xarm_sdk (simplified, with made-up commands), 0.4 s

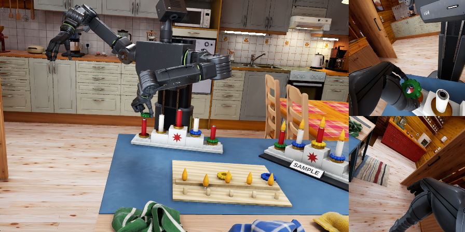R 493 -283 336, 0 0 -100, 100 0 0, 81, tips 13 -10 103, 18 89 104, 3 90 105, -11 90 102, -24 88 86. L 422 109 138, -38 13 -91, 31 95 0, 32, tips 13 -8 105, 13 -67 105, 5 -38 53, -8 -35 47, -18 -35 43. Base. Camera 1519 724 480, -88 -39 -26, -42 91 7
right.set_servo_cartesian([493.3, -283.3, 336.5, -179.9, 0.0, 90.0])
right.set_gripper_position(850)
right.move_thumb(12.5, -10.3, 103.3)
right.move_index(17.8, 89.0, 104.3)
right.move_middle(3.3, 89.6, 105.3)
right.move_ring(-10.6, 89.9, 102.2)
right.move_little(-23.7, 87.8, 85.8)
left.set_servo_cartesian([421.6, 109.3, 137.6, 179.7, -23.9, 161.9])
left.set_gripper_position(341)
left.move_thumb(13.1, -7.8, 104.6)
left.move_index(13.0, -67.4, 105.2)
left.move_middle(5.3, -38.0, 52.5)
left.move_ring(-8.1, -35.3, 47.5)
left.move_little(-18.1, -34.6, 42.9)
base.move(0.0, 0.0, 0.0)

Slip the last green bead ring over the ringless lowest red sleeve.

right.set_servo_cartesian([493.5, -283.2, 336.2, -180.0, 0.0, 90.0])
left.set_servo_cartesian([408.3, 91.0, 127.2, 179.8, -24.0, 157.2])
left.set_gripper_position(176)
left.move_thumb(13.6, -16.8, 104.3)
left.move_index(13.7, -58.4, 104.4)
left.move_middle(5.4, -38.1, 52.4)
left.move_ring(-8.2, -35.0, 47.7)
left.move_little(-17.7, -34.2, 43.7)
